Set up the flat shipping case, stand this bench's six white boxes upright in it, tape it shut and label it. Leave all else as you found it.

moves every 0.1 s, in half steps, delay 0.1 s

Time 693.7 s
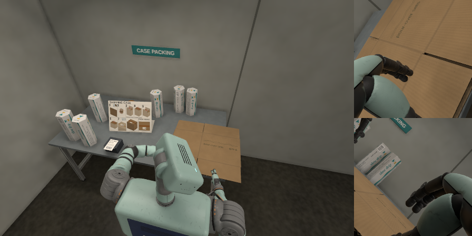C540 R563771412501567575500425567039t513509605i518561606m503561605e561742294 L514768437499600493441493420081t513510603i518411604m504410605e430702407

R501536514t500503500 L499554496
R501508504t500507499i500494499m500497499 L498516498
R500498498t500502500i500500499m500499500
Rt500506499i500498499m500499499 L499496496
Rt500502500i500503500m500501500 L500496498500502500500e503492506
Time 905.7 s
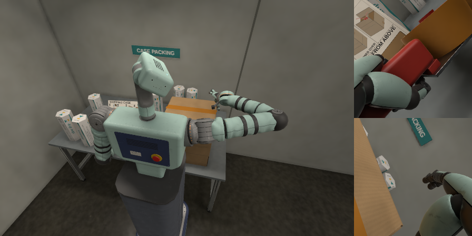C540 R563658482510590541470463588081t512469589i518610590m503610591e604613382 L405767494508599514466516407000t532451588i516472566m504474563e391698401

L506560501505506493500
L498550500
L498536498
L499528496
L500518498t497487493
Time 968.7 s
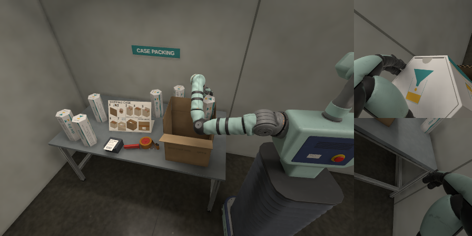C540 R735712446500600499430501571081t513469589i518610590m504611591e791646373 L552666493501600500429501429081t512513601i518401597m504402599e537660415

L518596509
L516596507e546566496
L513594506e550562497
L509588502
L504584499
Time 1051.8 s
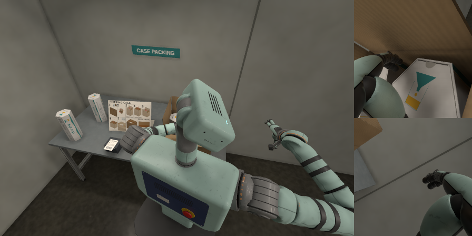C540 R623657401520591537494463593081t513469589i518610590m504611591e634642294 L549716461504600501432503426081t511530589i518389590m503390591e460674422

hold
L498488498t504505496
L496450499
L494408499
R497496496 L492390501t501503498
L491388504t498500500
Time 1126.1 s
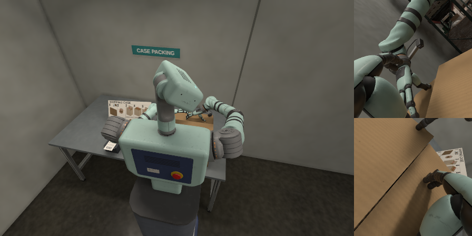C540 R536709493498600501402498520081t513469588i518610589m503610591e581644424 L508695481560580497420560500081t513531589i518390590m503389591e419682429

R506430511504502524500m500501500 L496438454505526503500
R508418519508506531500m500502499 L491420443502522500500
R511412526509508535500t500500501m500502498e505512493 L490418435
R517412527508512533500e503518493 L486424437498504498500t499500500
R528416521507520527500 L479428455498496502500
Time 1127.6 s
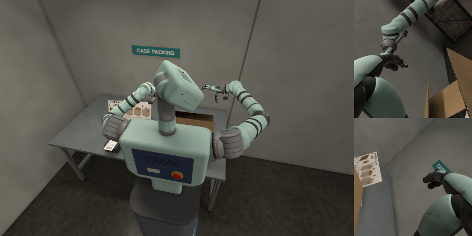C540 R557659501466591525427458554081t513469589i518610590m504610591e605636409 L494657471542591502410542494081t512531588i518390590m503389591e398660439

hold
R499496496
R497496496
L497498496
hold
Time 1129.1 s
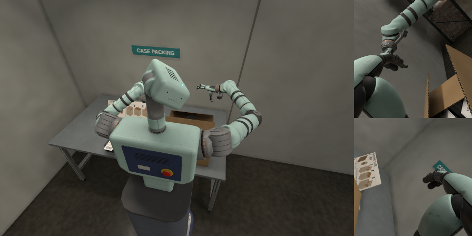C540 R545659504467591526428458556081t513469589i518610590m504610591e588636411 L482657475542591501410542496081t512531588i518390590m503389591e382660446

B503551491
B504556490
B505560489
B505563488
B505566488
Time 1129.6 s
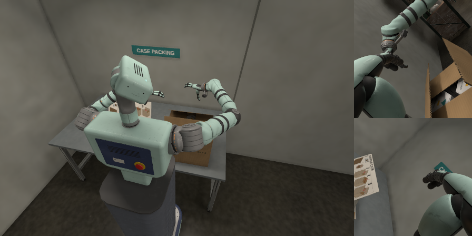C540 R521659510468591527431458558081t513469589i518610590m504610591e560636416 L457657483542591500409542500081t512531588i518390590m503389591e356660459

B505568488
B505570487
L499496496 B505571487
B505571487
B505570487
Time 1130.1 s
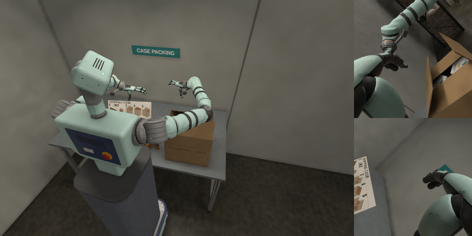C540 R491659520469591529434458562081t513469589i518610590m504610591e525636424 L426657496542591498410543504081t512531588i518390590m503389591e324660477

B505570487
B505568487
B505565488
B504562489
B504559489
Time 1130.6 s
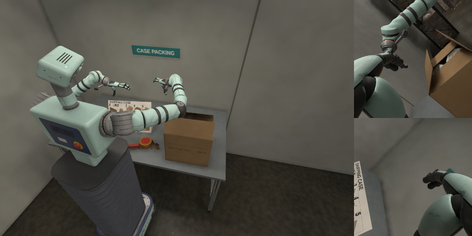C540 R462659531471591530437458565081t513469589i518610590m504610591e493636433 L395657510542590496410543509081t512531588i518390590m503389591e294660495

B504554490
B504549491
B503544492
B502538493
B502532494
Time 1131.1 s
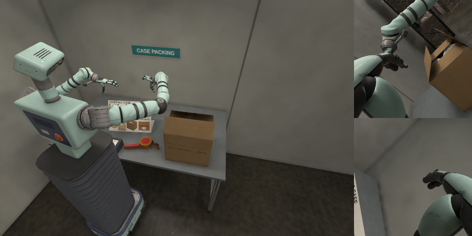C540 R441659540472591531439458567081t513469589i518610590m504610591e470636440 L374657522542590494410543512081t512531588i518390590m503389591e273660509

B502526495
B502519496
B501512498
B500506499
hold
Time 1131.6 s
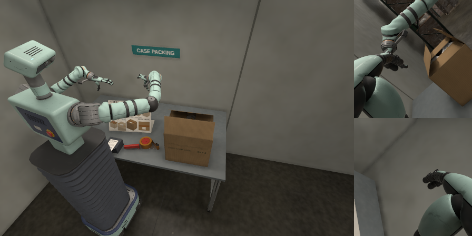C540 R433659544472591531440458568081t513469589i518610590m504610591e462636443 L365657526542590493411543513081t512531588i518390590m503389591e266660515

hold
hold
hold
hold
hold
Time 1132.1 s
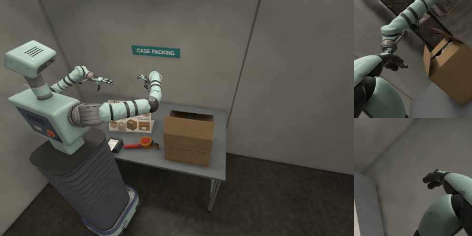C540 R434659543472591532440458568081t513469589i518610590m504610591e462636443 L366657526542591494410542513081t512531588i518390590m503389591e266660515

B500494501
B500485502
B500481502
B501486501
hold
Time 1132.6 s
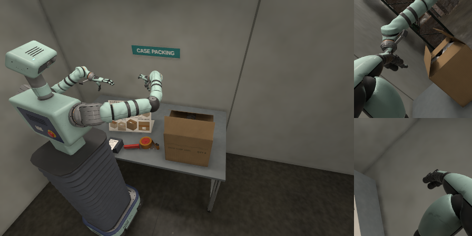C540 R438659542472591531440458568081t513469589i518610590m504610591e468636441 L371657524542590494410543513081t512531588i518390590m503389591e271660512

hold
hold
hold
hold
hold
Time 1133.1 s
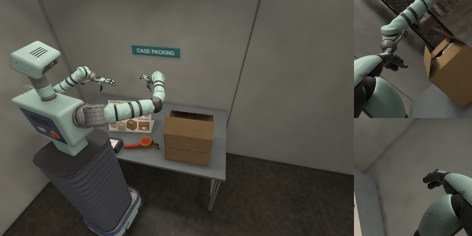C540 R438659542472591531439458568081t513469589i518610590m504610591e468636441 L370657524542590494411543513081t512531588i518390590m503389591e271660512

hold
hold
hold
R493500493498502498500
R483516463491510494500
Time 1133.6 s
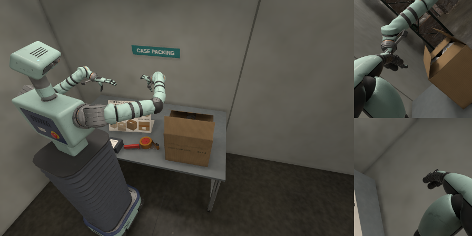C540 R440659541472591531440458568081t513469589i518610590m504610591e468636440 L372657523542591494410542513081t512531588i518390590m503389591e271660512

R474534427481518487500
R475540409477520486500
R477542407477520486500
R477546411477520486500
R476548417477520488500
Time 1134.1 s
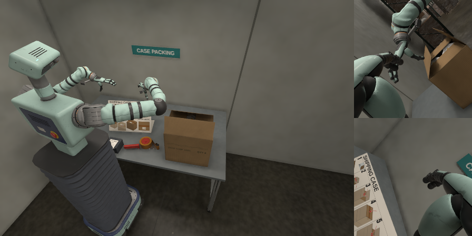C540 R434670521488598518449478583081t513469589i518610590m504610591e476626424 L372657523542590494410543513081t512531588i518390590m503389591e271660512

R476552427478518490500
R480560437480514490500
R485568450486512490500
R487576462489508494500
R491584473493506495500
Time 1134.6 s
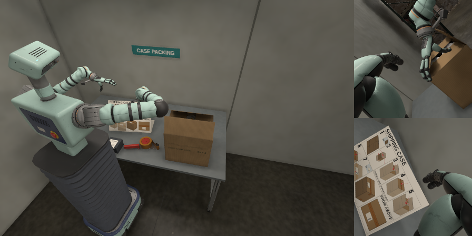C540 R430688503499600503462497592081t513469589i518610590m504610591e477628420 L372657524542590494410543513081t512531588i518390590m503389591e271660512

R497592482495504497500
R499596492
R497598496
R498600498
R500600498
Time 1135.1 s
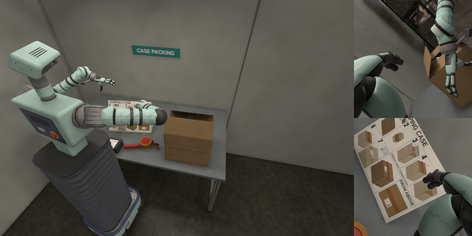C540 R429715500500600499463501593081t513469589i518610590m504610591e474645421 L372657524542591494410542513081t512531588i518390590m503389591e271660512

R500600498
R500600498
R500600498
R500600500
R500600500
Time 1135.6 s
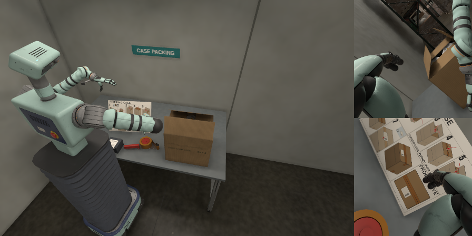C540 R429744500500600499463501593081t513469589i518610590m504610591e465662424 L372657524542591494410542513081t512531588i518390590m503389591e271660512

R500592500
R500554500
R500514500
hold
R500496498
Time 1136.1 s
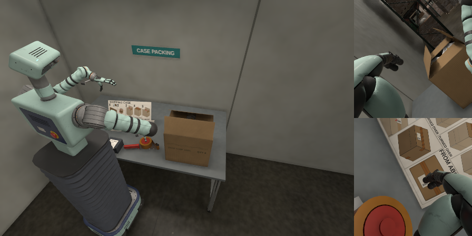C540 R429760500500600500463501593081t513469589i518610590m504610591e459669427 L372657524542591494410543513081t512531588i518390590m503389591e271660512

R502502498
R504528497
R506552497
R504552499
R502542500
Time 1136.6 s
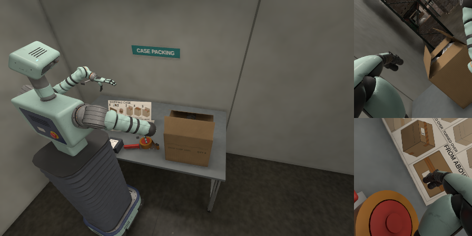C540 R430768500500600500463500593081t513469589i518610590m504610591e455671432 L372657524542591494410542513081t512531588i518390590m503389591e271660512

R500536498
R500530498
R500516498
R500502498
hold
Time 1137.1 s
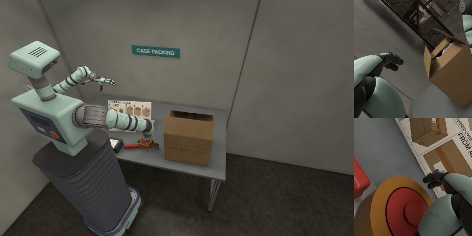C540 R430776500500600500463500593081t513469589i518610590m504610591e449673438 L372657524542591494410543513081t512531588i518390590m503389591e271660512

hold
Rt500505504i500495504m500495504
hold
Rm500496504
Rt500502502i500496504m500496504
Rt500502501i500496503m500496503
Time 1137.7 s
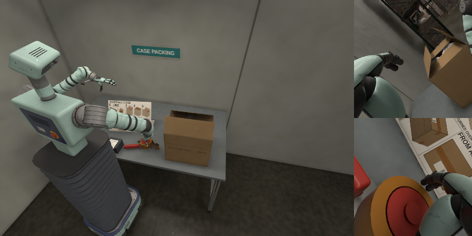C540 R430776500500600500463500593081t513473593i518605593m504606595e449672438 L372657524542591494410543513081t512531588i518390590m503389591e271660512

Rt500502502i500495504m500495504
Rt500502501i500494504m500495503
Rt500503502m500495504
Rt500503502i500496502m500495503
Ri500499500m500495503
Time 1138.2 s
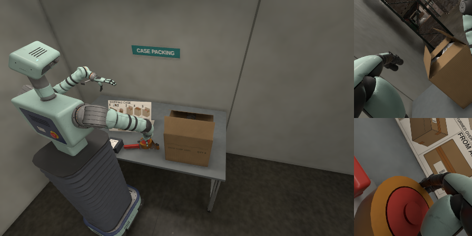C540 R430776500500600500463500593081t513476595i518600598m504599600e449672438 L372657524542591494410543513081t512531588i518390590m503389591e271660512

Rt500503502m500499500
Rt500504502
Rt500505503i500501500
Ri500497501m500496501
Rt500514505i500489504m500491502
Rt501526507i500481506m500487503
Rt501529507i499481506m500486503
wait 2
